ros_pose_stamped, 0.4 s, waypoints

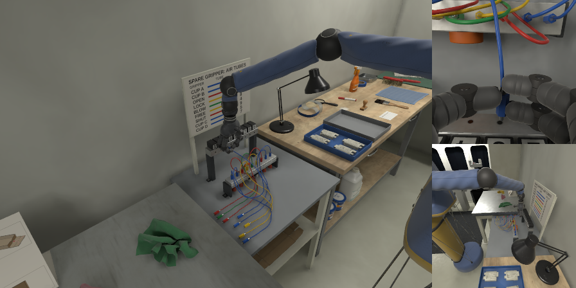R 946 -87 194, 3 -1 -100, 12 99 0, 1, tips 0 -14 159, 15 7 161, -15 12 160. Base. Camera 176 684 941, 63 -55 -54, -69 -72 -7
pose: {position: {x: 0.9457, y: -0.0873, z: 0.1944}, orientation: {x: 0.061, y: 0.998, z: -0.003, w: 0.016}}
gripper: {position: 0.0011}
thumb: {thumb_x: 0.0000, thumb_y: -0.0140, thumb_z: 0.1590}
index: {index_x: 0.0152, index_y: 0.0067, index_z: 0.1609}
middle: {middle_x: -0.0152, middle_y: 0.0125, middle_z: 0.1599}
base: {forward: 0.0000, left: 0.0000, turn_left: 0.000}

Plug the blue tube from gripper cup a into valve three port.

pose: {position: {x: 0.9479, y: -0.0884, z: 0.1904}, orientation: {x: 0.052, y: 0.999, z: 0.000, w: 0.012}}
gripper: {position: 0.0000}
thumb: {thumb_x: 0.0000, thumb_y: -0.0008, thumb_z: 0.1503}
index: {index_x: 0.0152, index_y: -0.0040, index_z: 0.1540}
middle: {middle_x: -0.0152, middle_y: 0.0025, middle_z: 0.1546}
